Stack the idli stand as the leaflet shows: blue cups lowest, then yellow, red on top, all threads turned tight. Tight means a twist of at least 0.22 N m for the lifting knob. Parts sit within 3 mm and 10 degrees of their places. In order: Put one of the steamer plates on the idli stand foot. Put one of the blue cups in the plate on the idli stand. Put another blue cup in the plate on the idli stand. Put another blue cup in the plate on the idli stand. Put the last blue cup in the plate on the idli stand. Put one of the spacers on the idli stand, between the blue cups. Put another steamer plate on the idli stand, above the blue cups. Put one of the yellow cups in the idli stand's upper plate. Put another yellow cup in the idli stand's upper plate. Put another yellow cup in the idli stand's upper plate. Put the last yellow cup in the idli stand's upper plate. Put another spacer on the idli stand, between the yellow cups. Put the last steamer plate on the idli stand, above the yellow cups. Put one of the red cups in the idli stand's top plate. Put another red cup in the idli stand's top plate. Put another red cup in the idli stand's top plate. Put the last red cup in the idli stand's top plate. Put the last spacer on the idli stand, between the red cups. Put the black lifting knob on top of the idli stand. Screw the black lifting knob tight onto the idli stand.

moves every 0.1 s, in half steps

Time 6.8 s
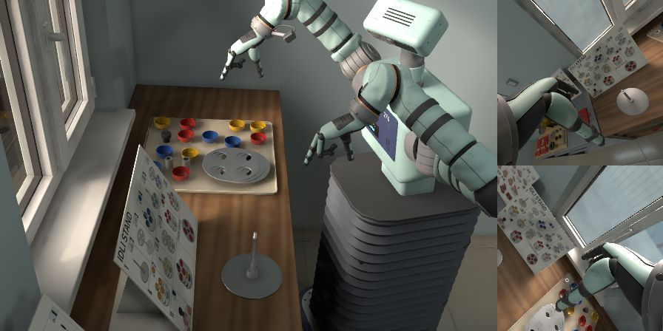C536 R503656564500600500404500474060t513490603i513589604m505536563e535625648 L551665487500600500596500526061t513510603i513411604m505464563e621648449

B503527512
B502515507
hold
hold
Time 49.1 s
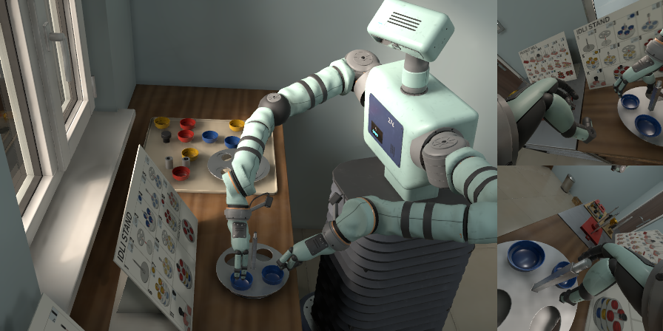C536 R506747495500600498498498400066t512500604i518579605m503579605e525688588 L535718465480593531587502550027t514488590i513434591m505464562e632657439

R475478588496536496500
R471490598494536494500
R471496601494536497500e474462589
R471496598494536497500e482466584
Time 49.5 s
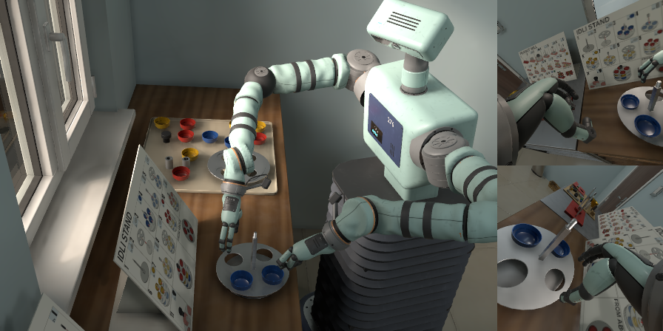C536 R499745514501600494471494405066t512500604i518579605m503579605e516678608 L535718465480593531587502550027t514488590i513434591m505464562e632657439

R471496595496536496500
R471500598496538496500
R471500598494538497500
R470498596494536497500
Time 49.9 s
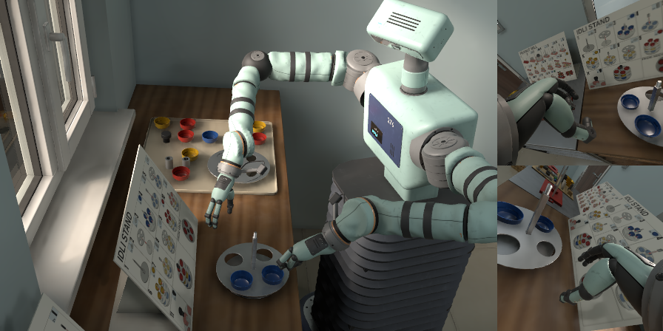C536 R493745532501599489448492415066t512500604i518579605m503579605e515677628 L535718465480593531587502550027t514488590i513434591m505464562e632657439

R470498596496536496500
R471498595496538496500
R473498594494538497500
R473498594494536497500
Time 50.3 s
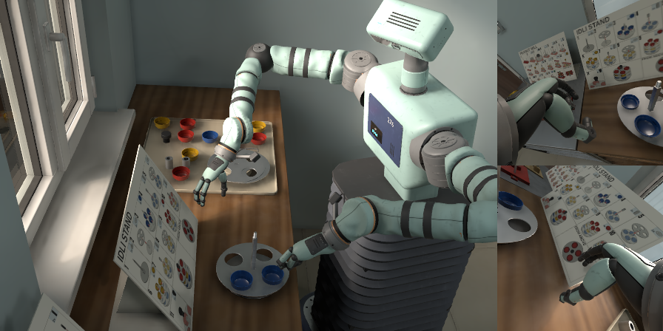C536 R485745555500599484424490436066t512500604i518579605m503579605e518679646 L535718465480593531587502550027t514488590i513434591m505464562e632657439

R474498595494536497500
R478498596494536497500e527494561
R484498596494536497500
R490498596497538497500
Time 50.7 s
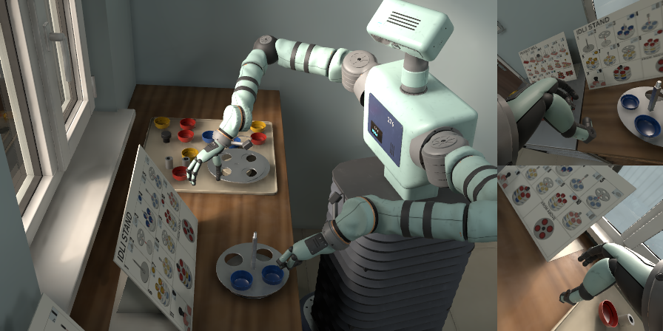C536 R480745573498598480410489457066t512500604i518579605m503579605e524678661 L535718465480593531587502550027t514488590i513434591m505464562e632657439

R494498598497538497500
R497498598494536497500
R499498598494536497500
R502496598494536497500e540482545
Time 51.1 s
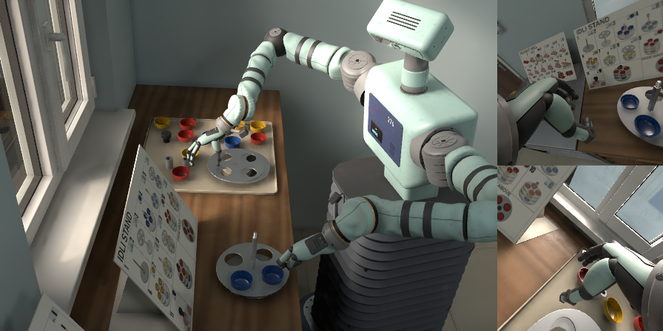C536 R477745597493597477401490488066t512500604i518579605m503579605e533676673 L535718465480593531587502550027t514488590i513434591m505464562e632657439

R502498598494536497500e539480538
R504498599494538497500e540480536
R505498598494538497500
R504500596497536497500
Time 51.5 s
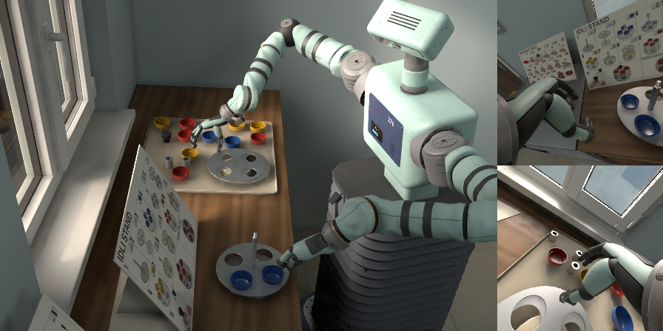C536 R478745619489596475402493517066t512500604i518579605m503579605e542672682 L535718465480593531587502550027t514488590i513434591m505464562e631657439

R502496598497536497500
R504498599494538497500
R504498599494536497500
R504500602497536497500
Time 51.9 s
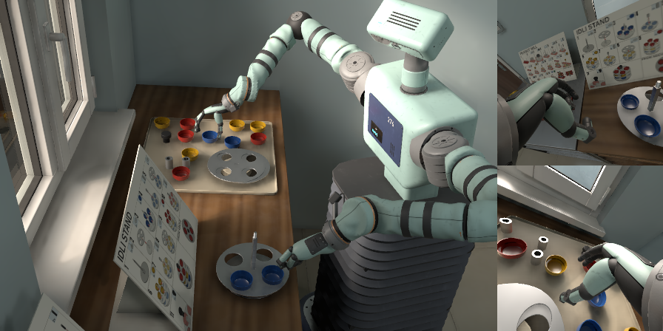C536 R477745638484596475409496541066t512500604i518579605m503579605e551667688 L535718465480593531587502550027t514488590i513434591m505464562e632657439

R504508593497536497500
R502518581494536497500
R502530558496524499500
R503536534500512500500
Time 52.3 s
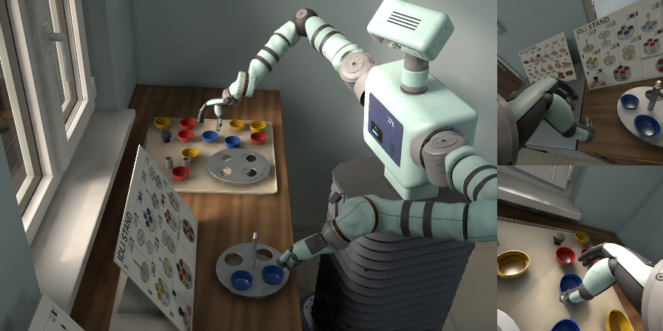C536 R477749658480595476423500564066t512500604i518579605m503579605e554666690 L535718465480593531587502550027t514488590i513434591m505464562e631657439

R503524514
hold
R503498500500500500500
hold
hold
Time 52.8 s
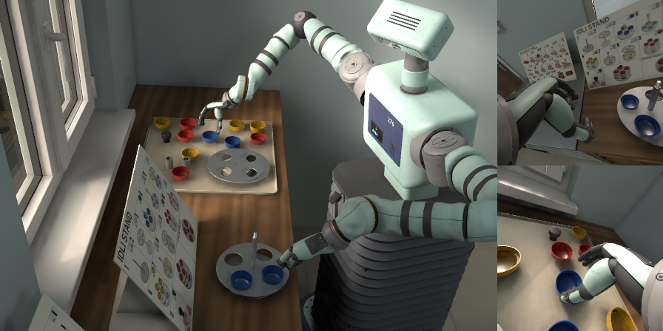C536 R477753660479595477424500565066t512500604i518579605m503579605e554668690 L535718465480593531587502550027t514488590i513434591m505464562e631657439

hold
hold
R501498496
R500498494
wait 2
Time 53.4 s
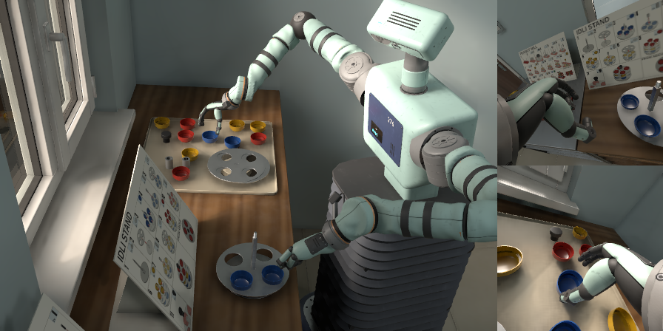C536 R477753659480595477424500565066t512500604i518579605m503579605e553668690 L535718465480593531587502550027t514488590i513434591m505464562e631657439

R504514501
R506530500
R504532499
R503526500t500504500i500498500m500497500e484514493
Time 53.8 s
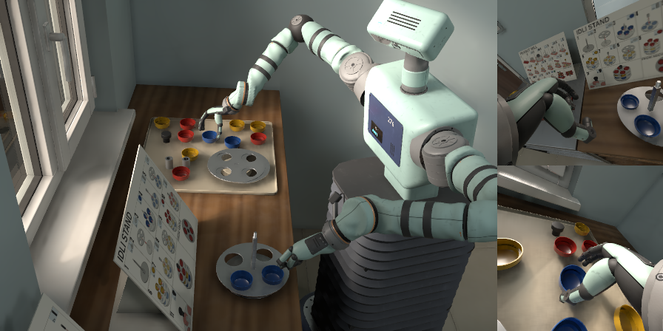C536 R477758659480595476424500565066t512500604i518579605m503579605e552671689 L535718465480593531587502550027t514488590i513434591m505464562e631657439

R501516501t500506500i500495500m500495500
Rt500506500
R503498500t500506500i500495500m500495500
Rt500505500i500495500m500495500
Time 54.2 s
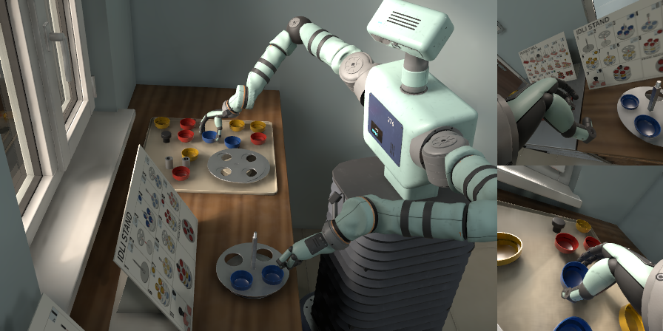C536 R477761659480595476424500565056t513505604i518574605m503574605e550672688 L535718465480593531587502550027t514488590i513434591m505464562e631657439

Ri500495500
Rt500505500i500498500m500499500
R501494501t501510500i500496500m500498500
R501486499t501515499i499493500m500496499
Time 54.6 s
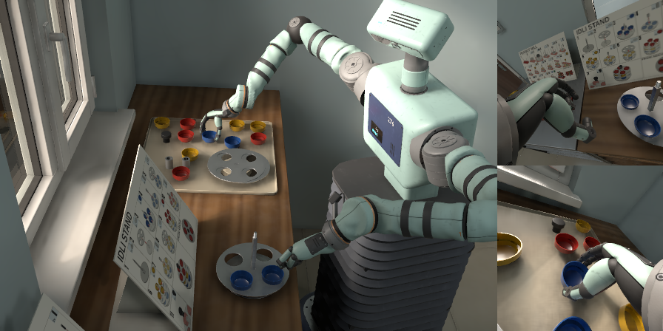C536 R477760659480595477424500565050t513509604i518571605m503572605e550672688 L535718465480593531587502550027t514488590i513434591m505464562e631657439

R506468489
R510454473500496500500t500514498i499490499m501494499
R519456443500486500500
R526468416500478500500
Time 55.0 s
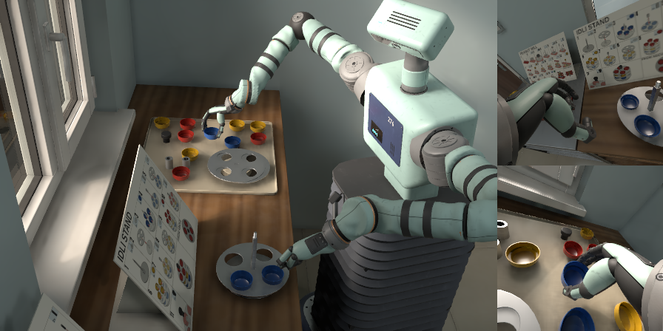C536 R480752650481595475420499560048t513510604i518570605m503571605e552669689 L535718465480593530587502550027t514488590i513434591m505464562e631657439

R529482402500476500500t500513499i500492500
R529490397500478500500t500512499i500493500
R532496396499478499500t500511500i500494500m500496500
R533498398499476499500t501510500e462518476
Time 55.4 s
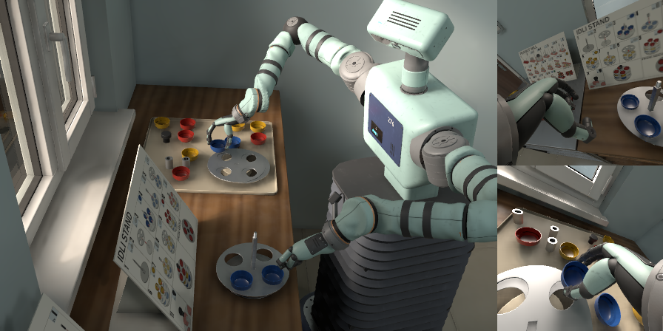C536 R487751628486595473411500545049t512509605i518570606m503572605e547672686 L535718465480593531586502550027t514488590i513434591m505464562e631657439

R532496396500476500500t501510499i499495499
R530496398500476500500t501511499i499494500
R530496398499476499500t501514498i499492499m500495499
R532496396499476499500
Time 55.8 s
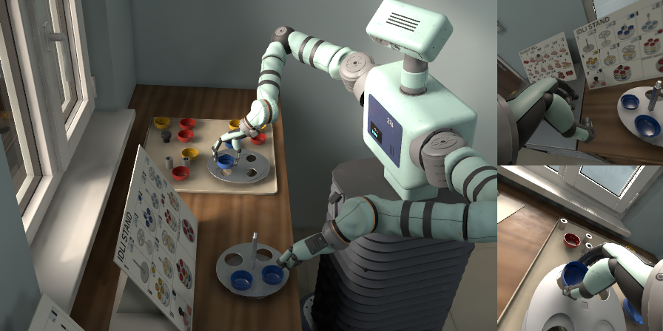C536 R494751605492595471404500528048t513510605i518571605m503571605e538678679 L535718465480593530586502550027t514488590i513434591m505464562e632657439

R532496396500476500500t500512499
R530496398499476501500t500511499i500493500e453530440
R532496399499478501500t500510499i500494500e454526435
R533496398499478499500t500509499i500495500m501496499e457528430
